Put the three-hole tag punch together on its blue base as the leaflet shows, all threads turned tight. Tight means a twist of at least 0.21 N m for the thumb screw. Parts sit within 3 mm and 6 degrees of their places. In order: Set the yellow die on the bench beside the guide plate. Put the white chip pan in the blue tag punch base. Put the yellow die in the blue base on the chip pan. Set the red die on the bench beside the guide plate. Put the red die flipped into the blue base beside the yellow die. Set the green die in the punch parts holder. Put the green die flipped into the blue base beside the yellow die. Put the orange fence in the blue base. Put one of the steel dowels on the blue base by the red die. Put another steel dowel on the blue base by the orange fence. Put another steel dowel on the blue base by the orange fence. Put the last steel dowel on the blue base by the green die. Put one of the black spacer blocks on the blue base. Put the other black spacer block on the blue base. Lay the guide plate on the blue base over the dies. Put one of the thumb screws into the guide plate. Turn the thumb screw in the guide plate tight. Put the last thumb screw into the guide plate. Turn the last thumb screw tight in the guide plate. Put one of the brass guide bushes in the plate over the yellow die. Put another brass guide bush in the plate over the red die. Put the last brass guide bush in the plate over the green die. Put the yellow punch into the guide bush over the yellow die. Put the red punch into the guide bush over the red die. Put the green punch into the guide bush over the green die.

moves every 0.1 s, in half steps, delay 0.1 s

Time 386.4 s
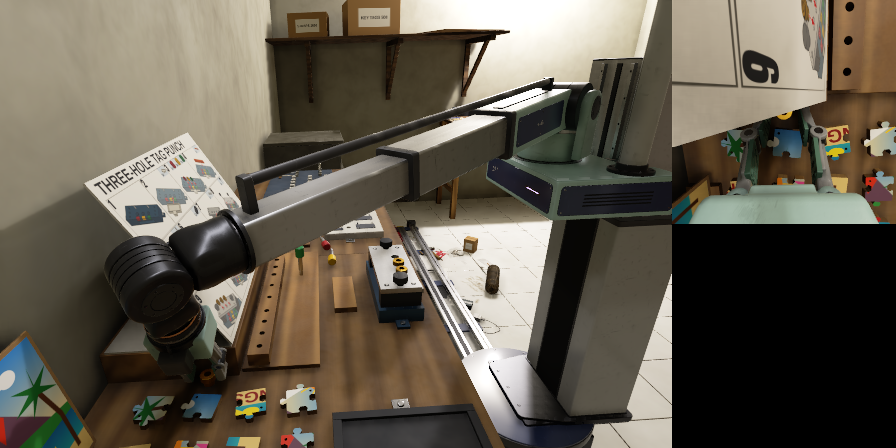C523 R449607362498591541600500505035e469552355

hold
hold
R500502500500500500480
hold
hold
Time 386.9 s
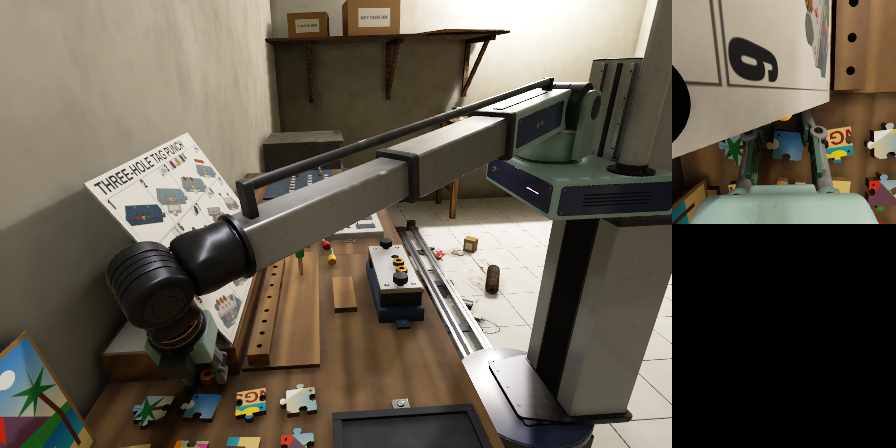C523 R449608362498591541600500505035e469553355

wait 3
R500500500500500500493
hold
hold
R505484491
R514466485
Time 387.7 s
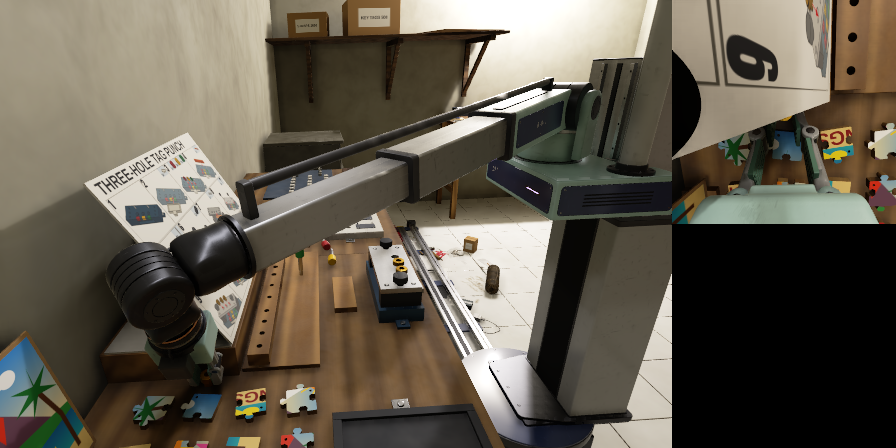C523 R449608362498591541600500505021e469554355

R542440474
R573424477
R604418495
R624420521
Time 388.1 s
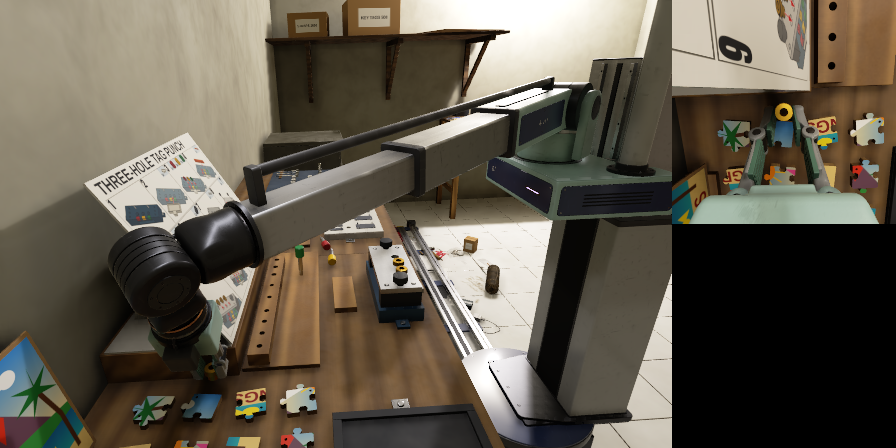C523 R454601359498591541600500505021e474547352

R633434552
R632446576
R627458594
R622468608
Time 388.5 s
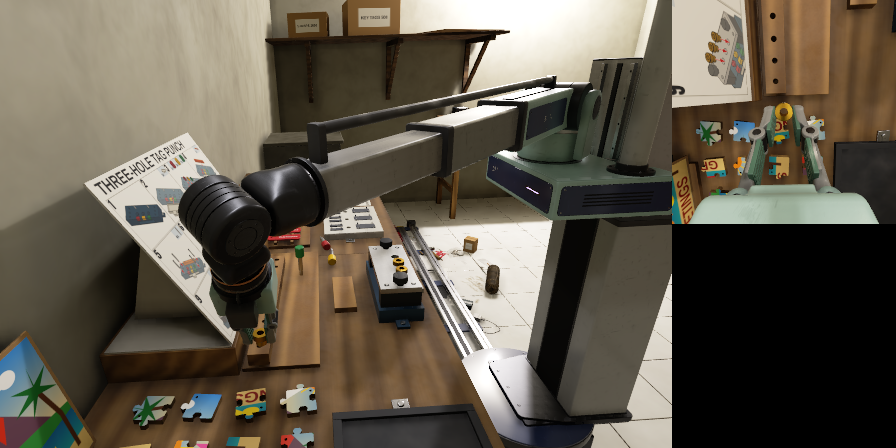C523 R473590364498591540600501505021e493537359

R616474616
R613480621
R609484625
R607488629
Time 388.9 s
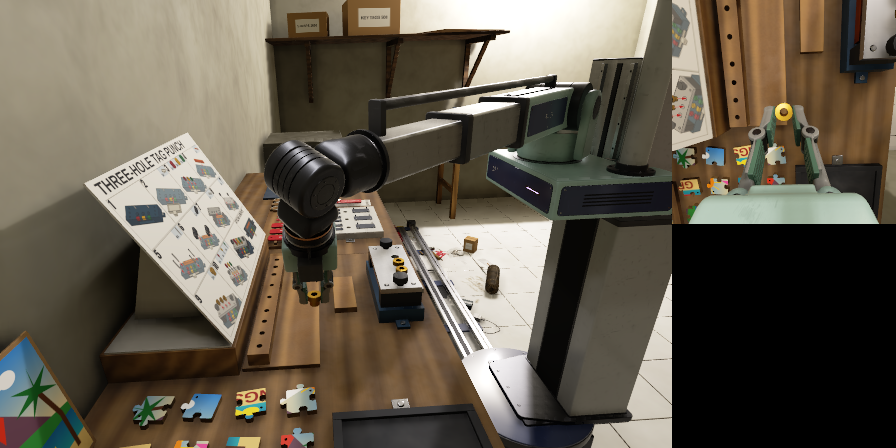C523 R492585382498591540600500505021e511533376

R604492630
R602496631
R601500632
R599504632
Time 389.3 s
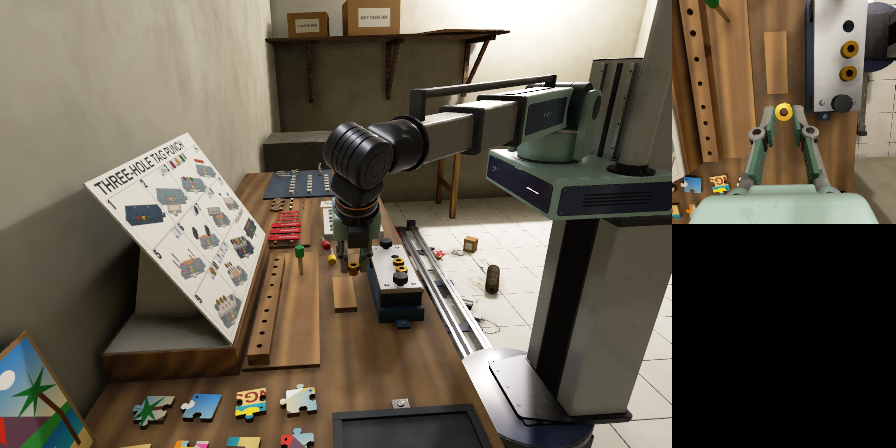C523 R509584402498592540600500505021e528531396

R598510629
R591516621
R572526593
R548532560
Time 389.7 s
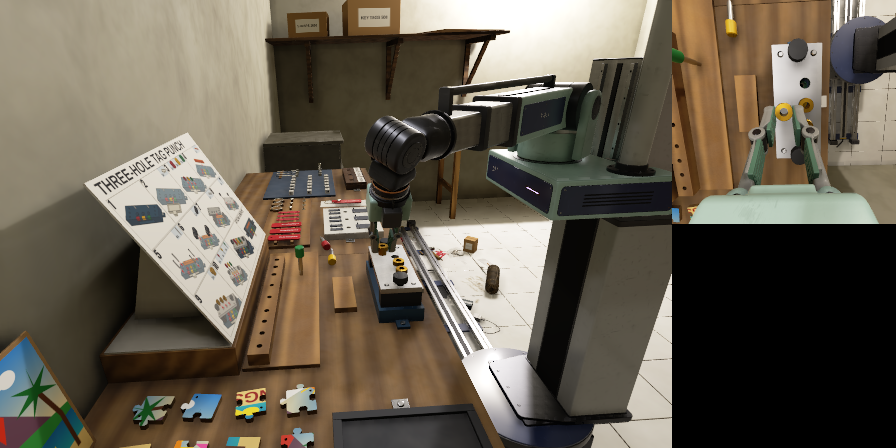C523 R524585423498591540600500505021e544532416

R525528531
hold
hold
hold
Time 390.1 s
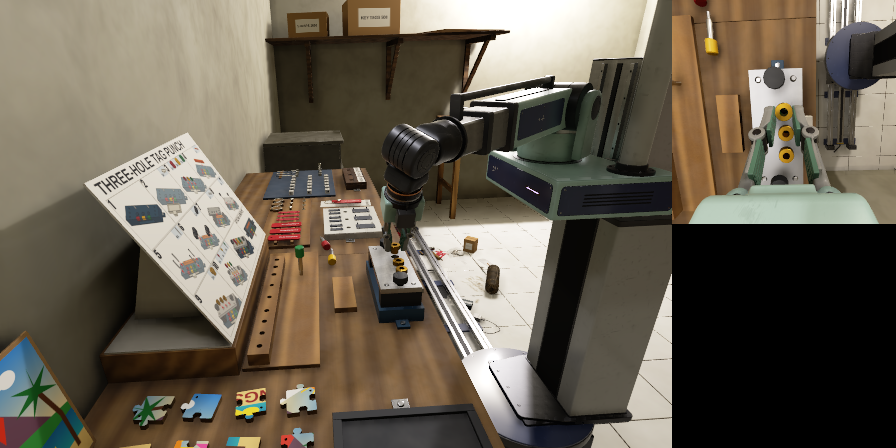C523 R530589430498591541600500505021e550536424

hold
R501504498500498500500
R502506496499496502500
R502508496
hold
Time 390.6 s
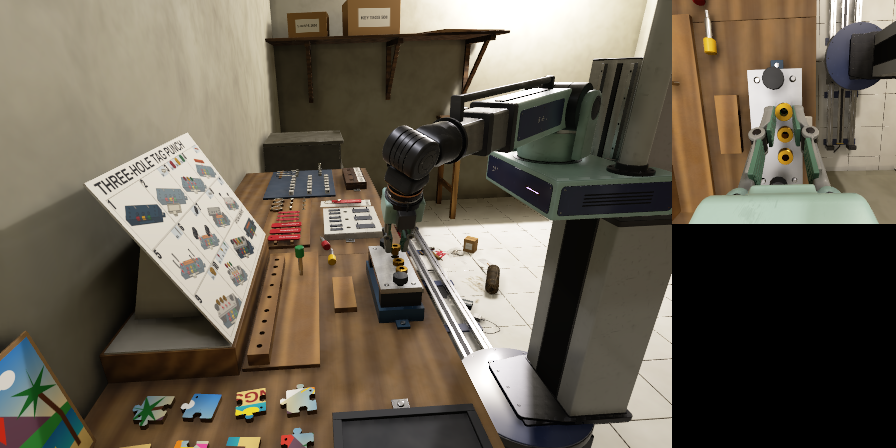C523 R530590430498591541600500505021e550537424

hold
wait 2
R500500500500498500500
hold
hold
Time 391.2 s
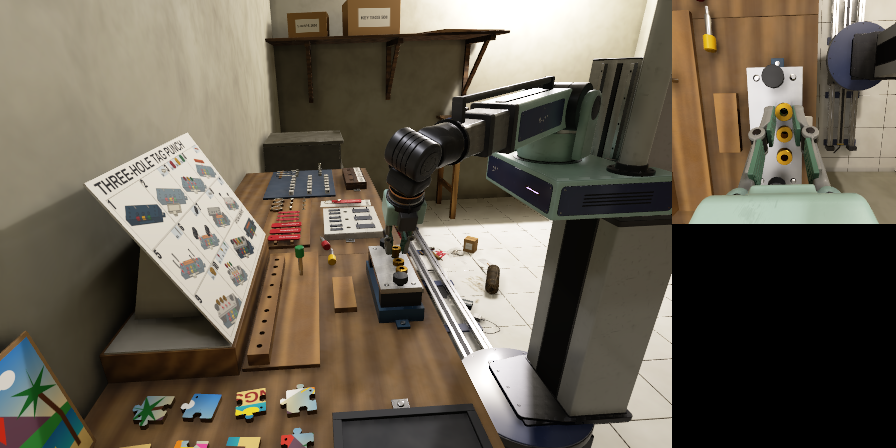C523 R530590430497592540600501507021e551537424

R500500500500498500500
R500504500
R500508500
hold
hold
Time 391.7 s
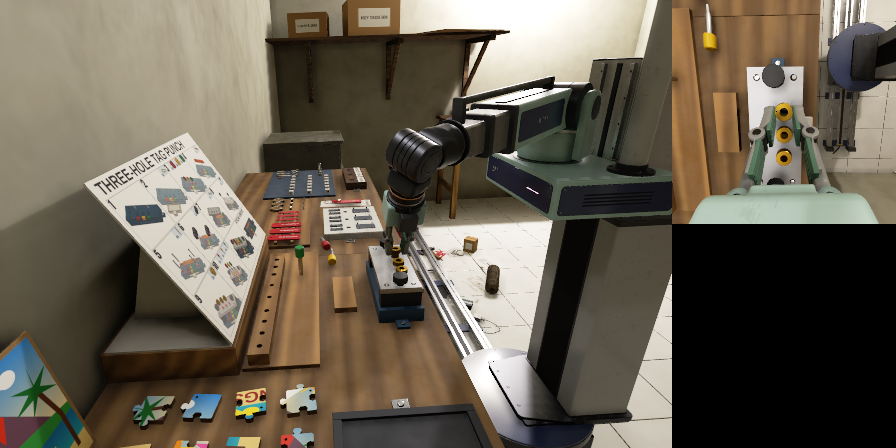C523 R530591430496591540600501508021e551537424

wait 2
R500504500
R502508501500500500510
R500508500
hold
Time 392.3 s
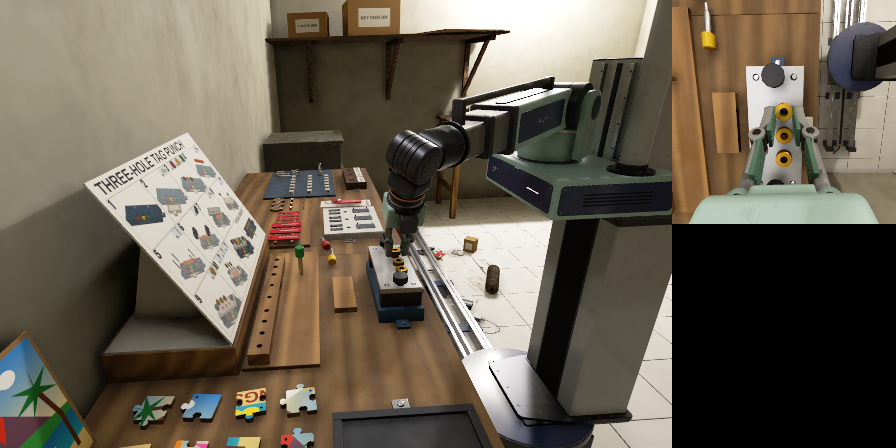C523 R530592430496592540600501508021e551538424

R500502500
hold
hold
R495482504
R487466512502500501500
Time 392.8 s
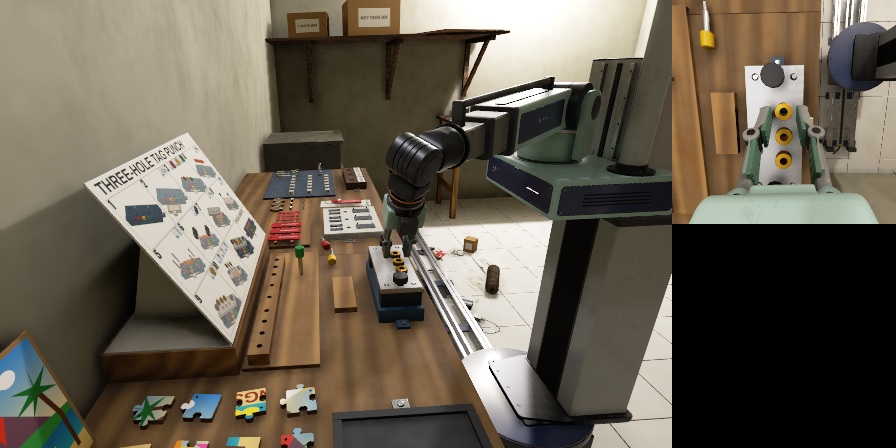C523 R530593430496592540600501508031e551539424

R459452533504502500500
R428454557507504499500
R399468579507504499500
R383488593509504500500
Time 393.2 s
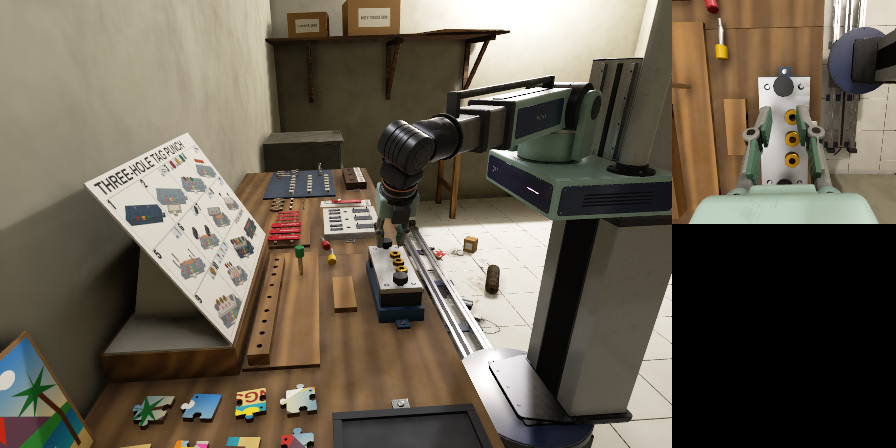C523 R525587434496591542600501507031e547534426

R379514595511504501500
R381540592511504501500
R398572580511504501500
R417594565509504500500
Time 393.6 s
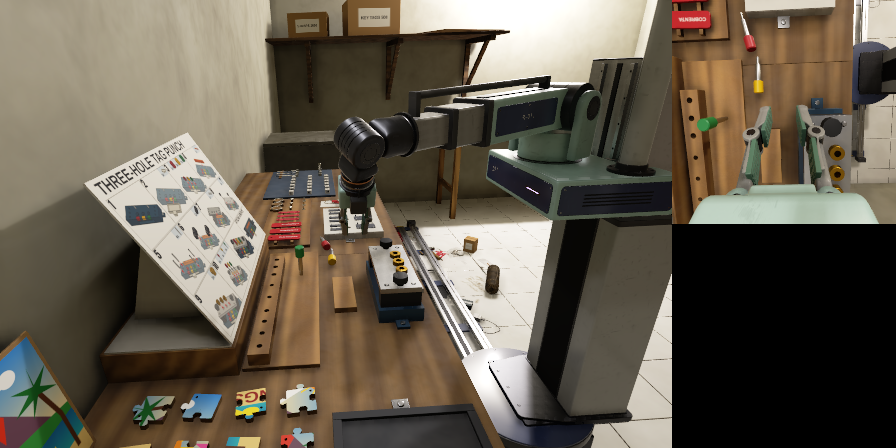C523 R507587448498589546600500505031e530536435

R447594542
R470580523504502500500
R488552510
hold
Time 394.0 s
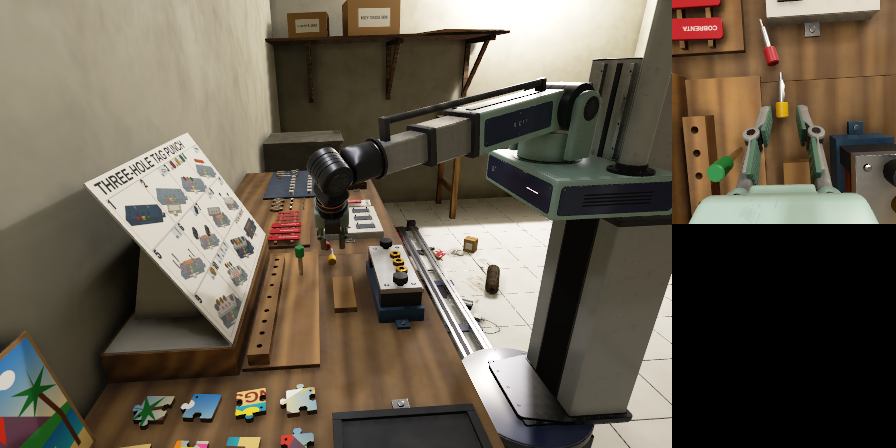C523 R496601457499587549600500503031e519548440

hold
hold
hold
R501506498
R501514498
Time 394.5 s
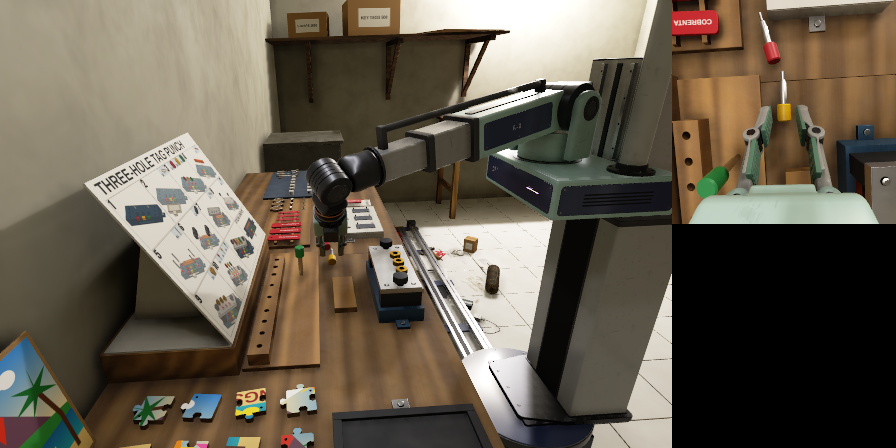C523 R496604457499587550600500503031e518551440

R501522498
R500526500
R500526500
R498522499
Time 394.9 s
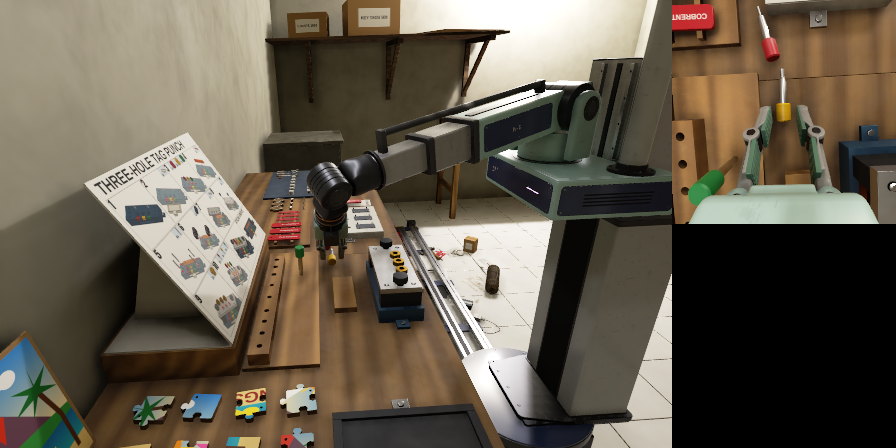C523 R496607457499587550600500502031e518553440

hold
hold
hold
R500500500500500500479
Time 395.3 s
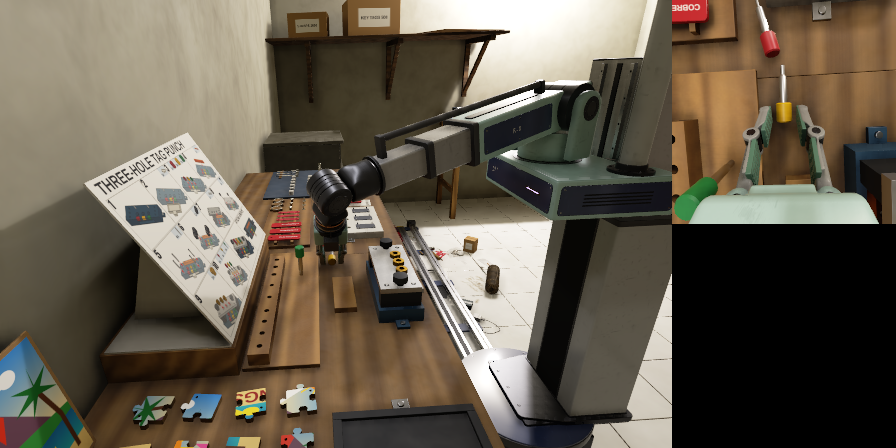C523 R496610457499587550600500502031e518556439

hold
hold
hold
hold
hold
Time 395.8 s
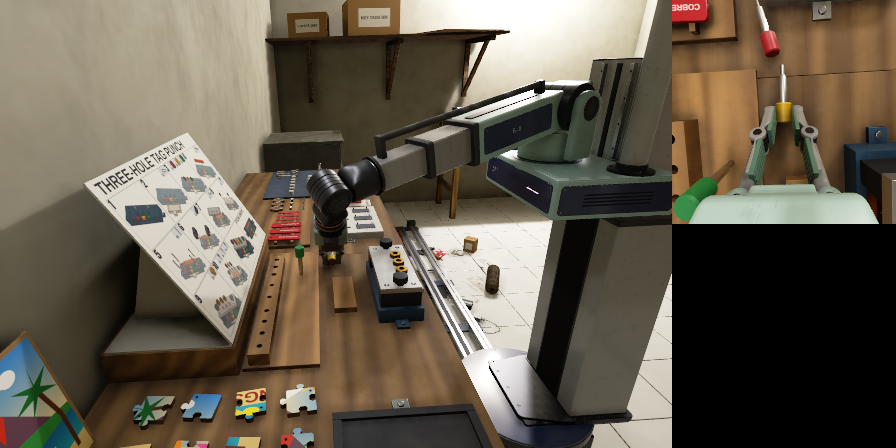C523 R496610457499587550600500502019e518556439

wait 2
R503480499496498500500
R504456497487498500500
R512424490467496499500
R522402480449494499500
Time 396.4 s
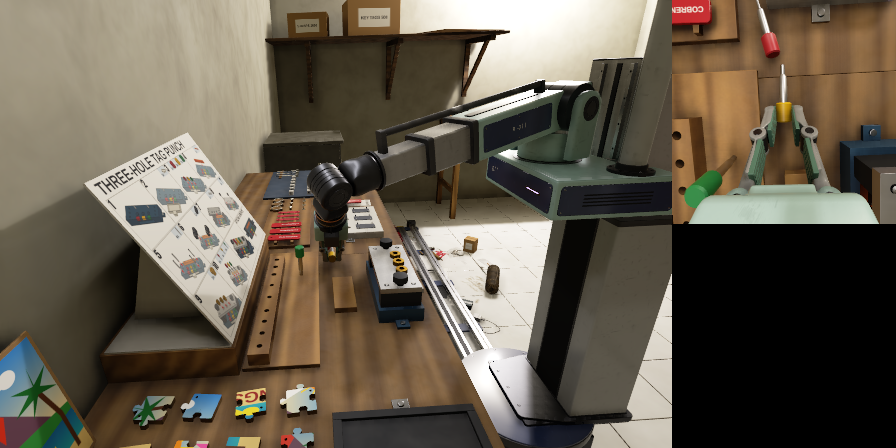C523 R496606456498588547600500503019e519553440

R535396466432492497500
R547400457420490495500
R556412448413488494500
R563422442407488493500
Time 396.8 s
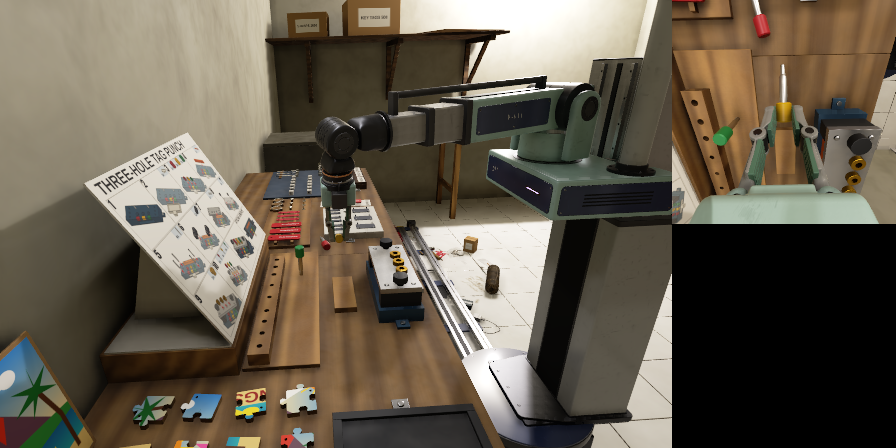C523 R501591451500599512600499507019e524535452

R569432436405488492500
R573440432404490489500
R577448429405490487500
R580456427406490486500
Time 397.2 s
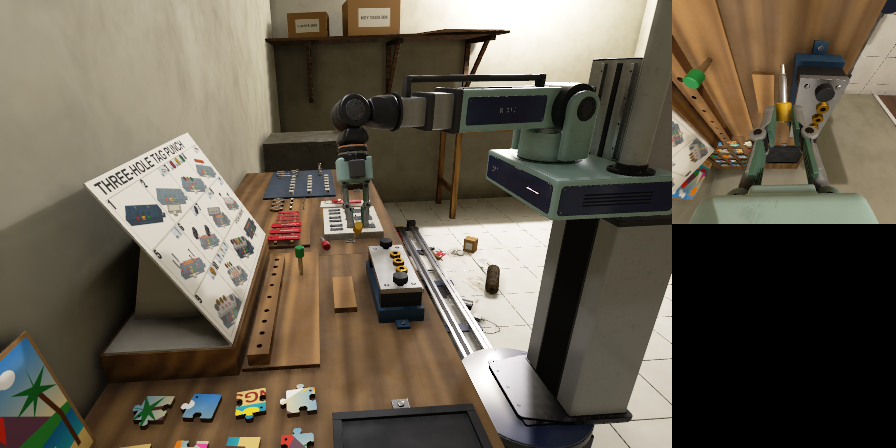C523 R512580442505593463599500514019e532528468

R585466427409490485500
R583478430413490485500
R566496446430492487500
R544512462449494490500
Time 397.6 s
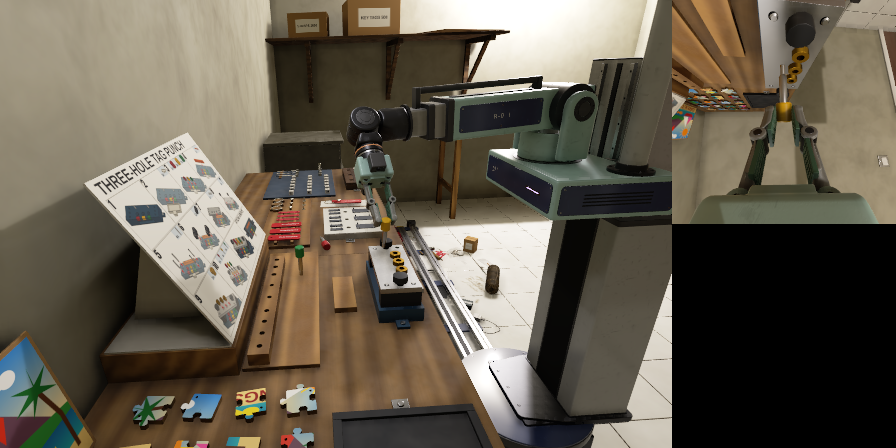C523 R525575431515565425598500520019e540535478

R523516481470496493500
hold
hold
R501502498
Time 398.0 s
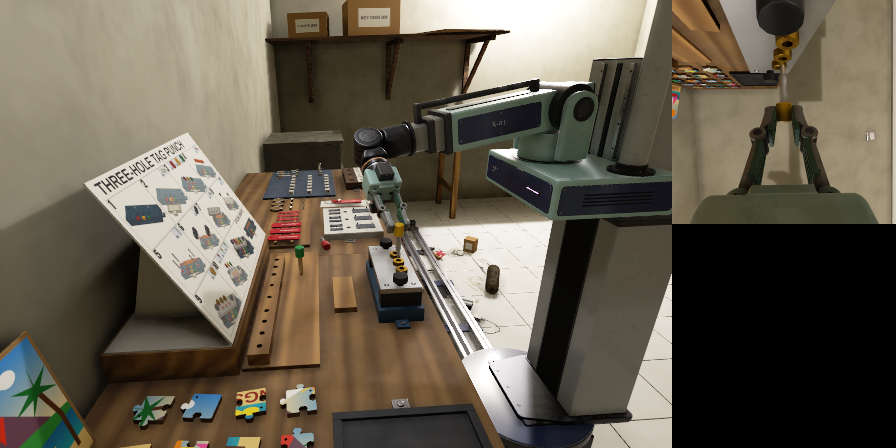C523 R529577427519550415598500522019e543545480

hold
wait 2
R500506500
R501512498502500501500
R501518498
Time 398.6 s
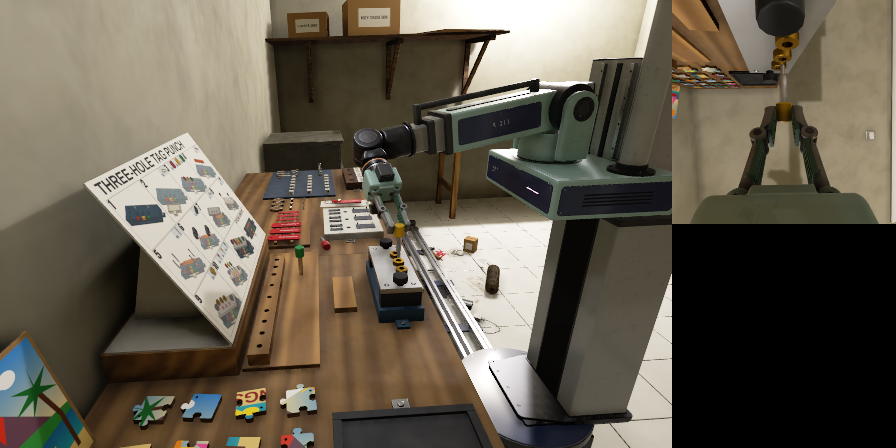C523 R529577427519550415598500522019e543545480

R501522498
R502526501
R502530501
R500534500
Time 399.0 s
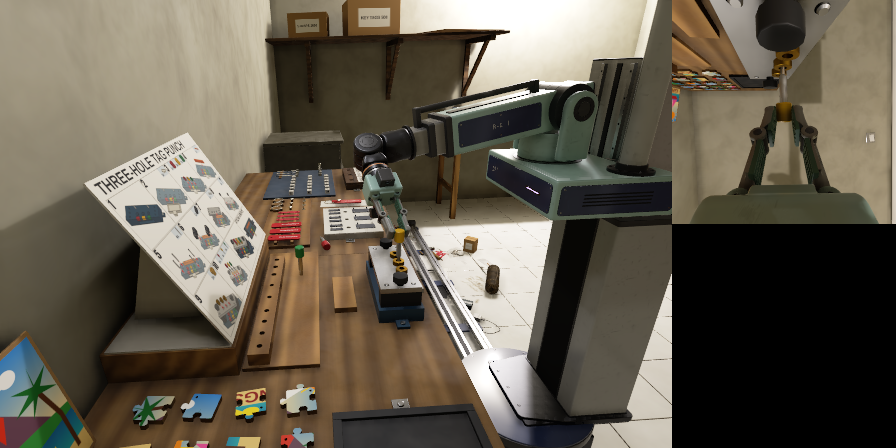C523 R530580427519550416598500522019e543547480

R500538500
R500538500
R500536500
R499528502
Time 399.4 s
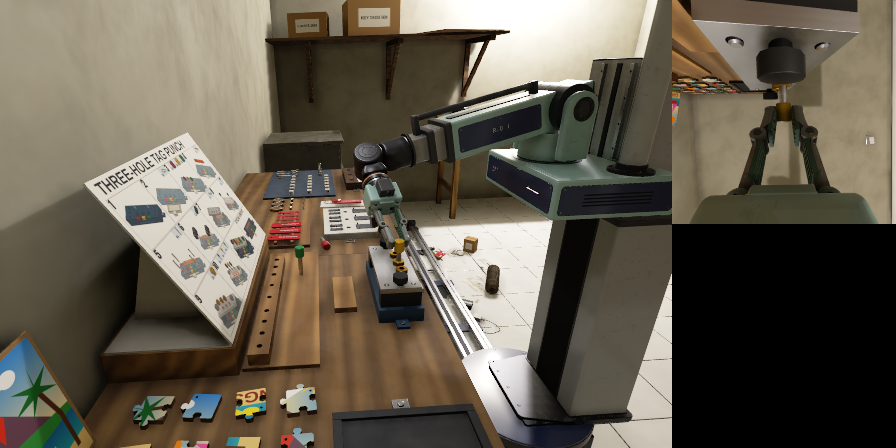C523 R530586427519550416598500522019e543552480

R500520500
R500514500
R500510500
hold
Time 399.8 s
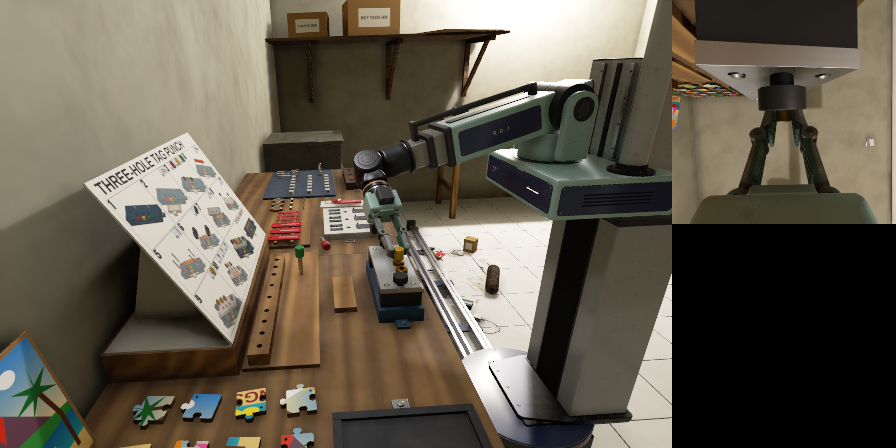C523 R530590427519550416598500522019e543555480

hold
hold
hold
R500500500500500500510
R500500500500500500509
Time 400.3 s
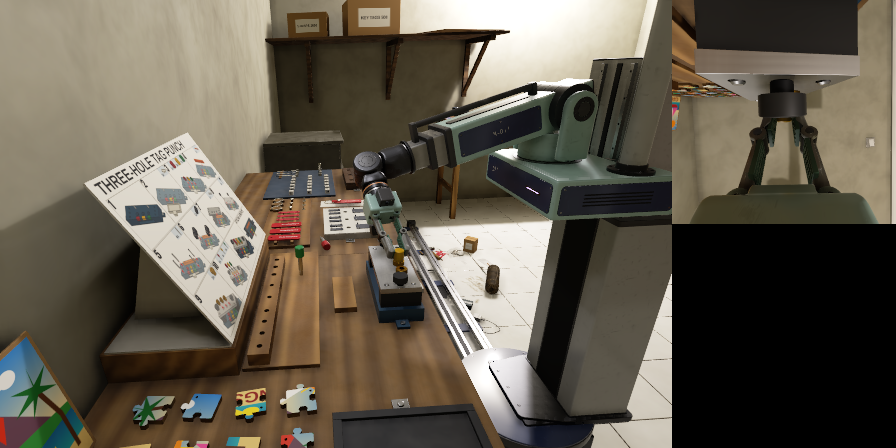C523 R530591427519550416598500522019e543556480

hold
hold
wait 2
R500480500
R499462502501498503500
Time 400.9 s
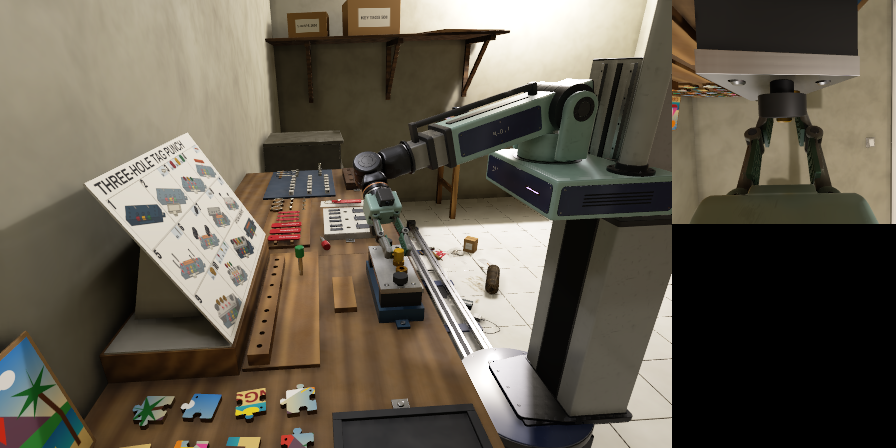C523 R530591427519550416598500522028e543556480

R495454509508488515500
R488456519517474529504
R477468531525456544500
R468478544529444553500
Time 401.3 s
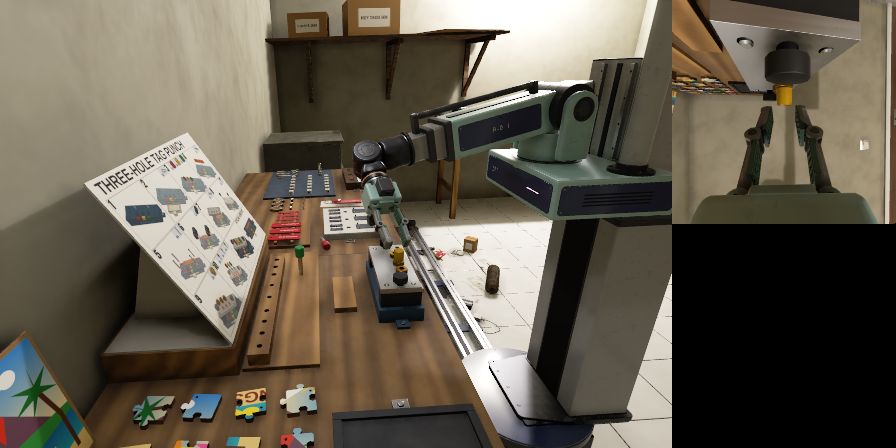C523 R529585428520554418596506527028e542549479

R462486552532434557500
R460492556532430557500
R460496556531426554500
R461500554531424549500
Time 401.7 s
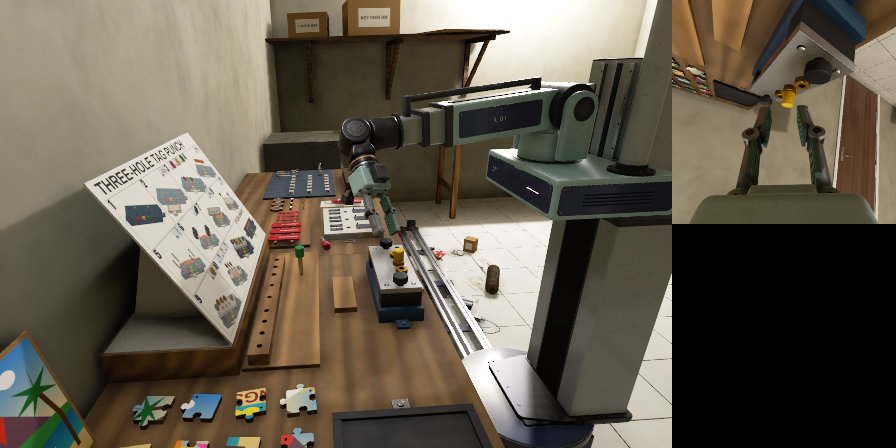C523 R524582435525573436577525558032e534539477

R462502552531420545500
R462504552533418541500
R462504552533414537500
R461506554535410533500
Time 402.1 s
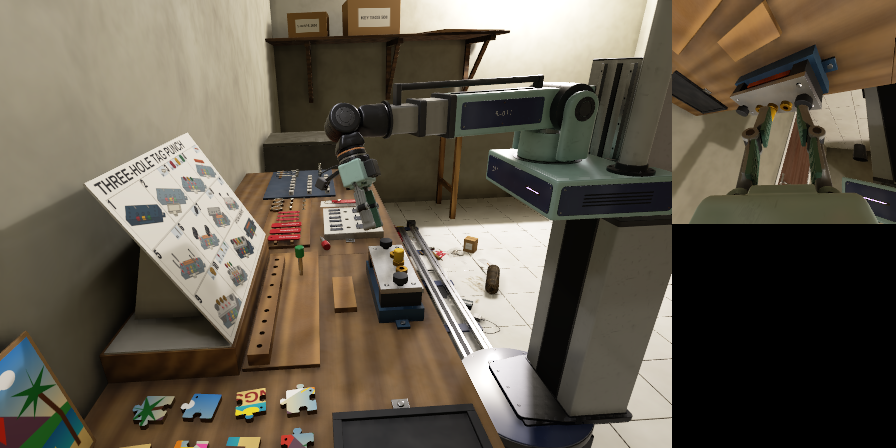C523 R518582443525588460539528588032e528532472

R461508554535406529500
R460508556536402525500
R460510556537400519500
R460512556540400514500
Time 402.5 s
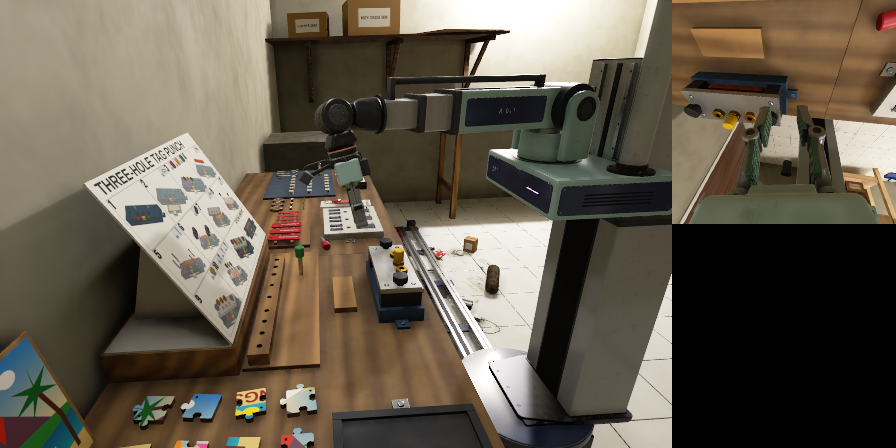C523 R512583452522597489487514598032e523528465

R460516556543400508500
R458518555545402505500
R459520553546404499500
R460522551547406492500
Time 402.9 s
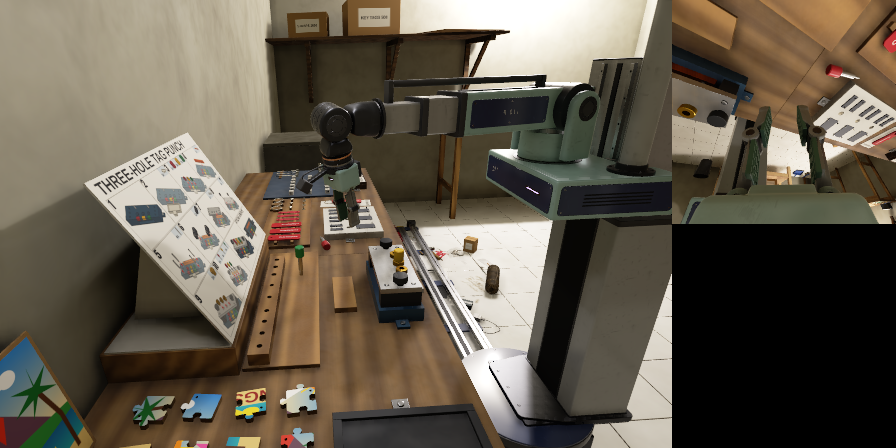C523 R505585461512597521438491578032e522530458

R463526551549410487500
R463528551550412485500
R465536547552416482500
R466542545554420478500
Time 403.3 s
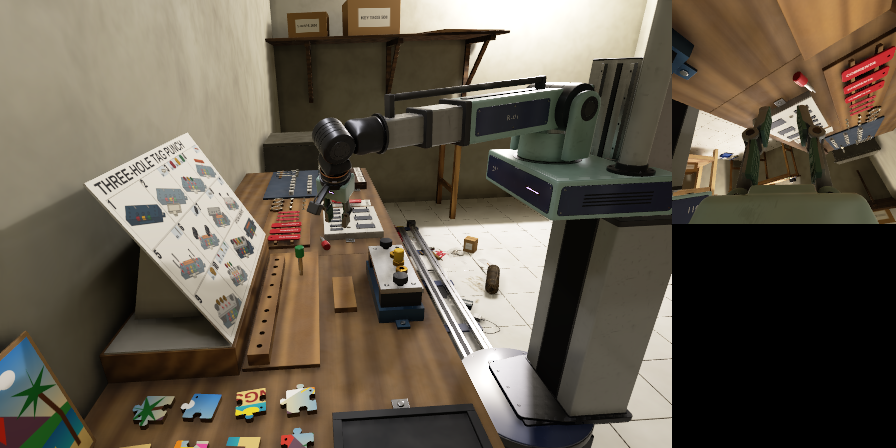C523 R499589469499588548408481535032e522538451

R468554540556424475500
R473562531557432473500
R482562522546446476500
R489554512533462483500
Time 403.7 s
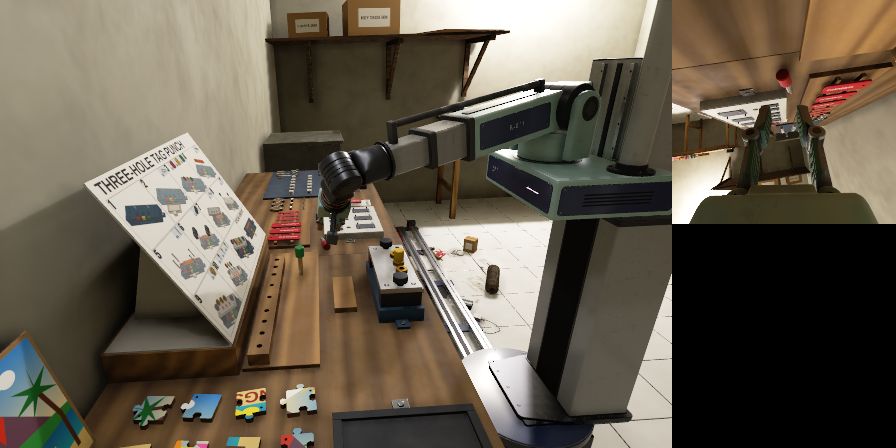C523 R494597476485571568401489489032e525552447

R495536506519478489500
R499520502
hold
hold
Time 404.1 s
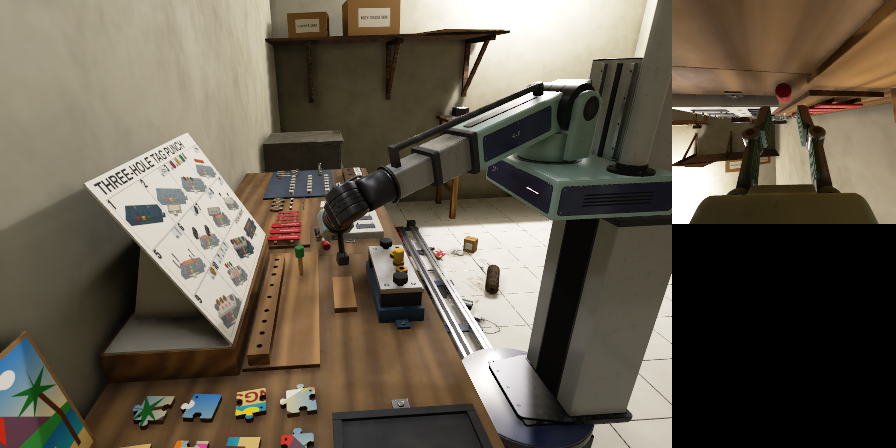C523 R492604477478562575404500472032e527563445

hold
R500506500
R499514502
R499522502
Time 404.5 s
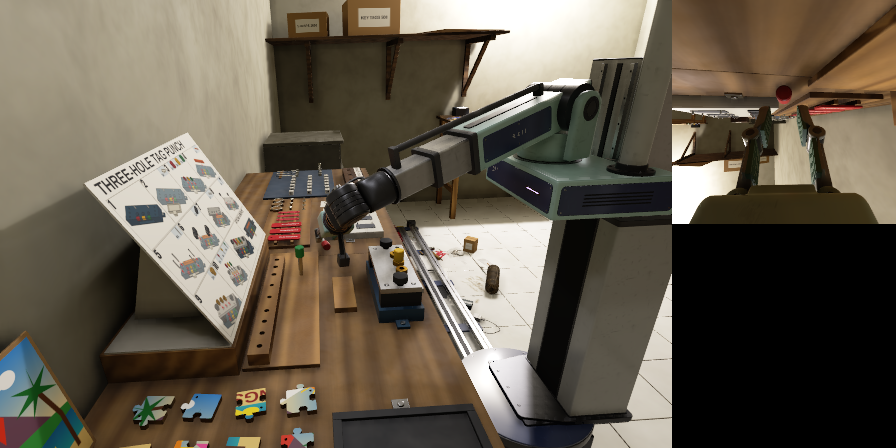C523 R492605477478562575404500471032e527563445

R500528500
R500526500
R500522500
hold
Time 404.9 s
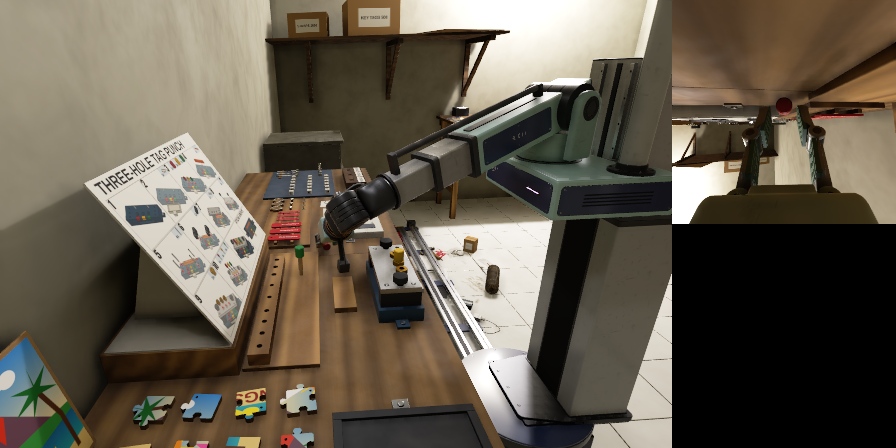C523 R492609477478562575404500471032e527566445

hold
hold
R500500500500500500478
hold
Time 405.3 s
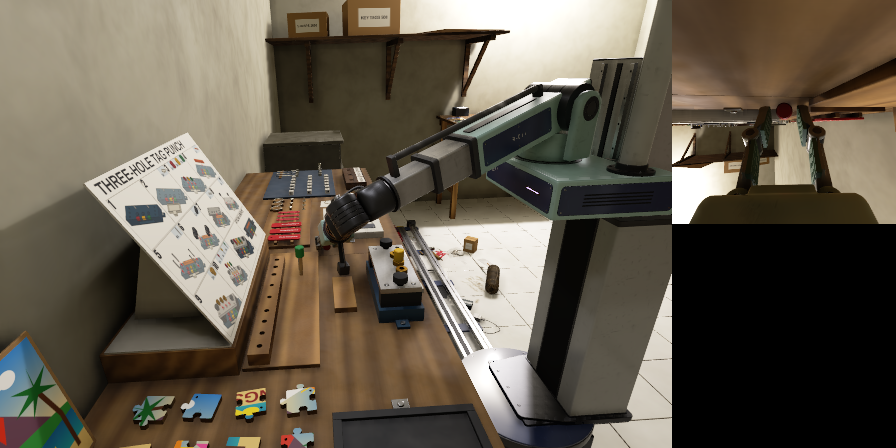C523 R492610478478562575404500471032e527568445

hold
hold
hold
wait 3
R501478498
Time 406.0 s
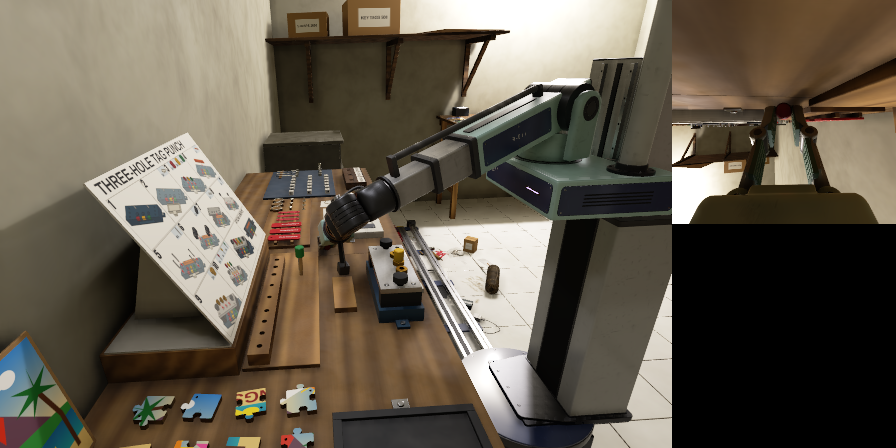C523 R492610477478562575404500471019e527568445

R501452498
R504410493496500500500
R508378488490502497500
R516362477476504494500
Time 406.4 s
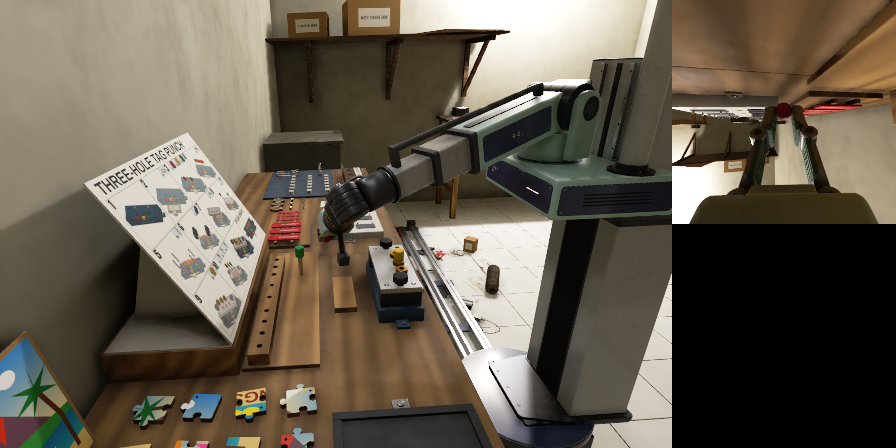C523 R493602477478563575404500471019e527562445

R524360465461506489500
R534370452446508486500
R539382441438510484500
R545398429432510483500
